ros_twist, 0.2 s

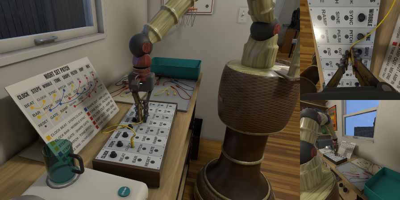R 662 310 920, 0 0 -100, 96 -26 0, 8. Base. Camera 687 1012 1318, -7 -90 -42, -100 8 0

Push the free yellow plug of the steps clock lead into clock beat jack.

twist: {linear: {x: 0.009, y: 0.036, z: 0.141}, angular: {x: -0.10, y: -0.02, z: 0.35}}
gripper: {position: 0.000}
cmd_vel: {linear: {x: 0.000, y: 0.000}, angular: {z: 0.00}}
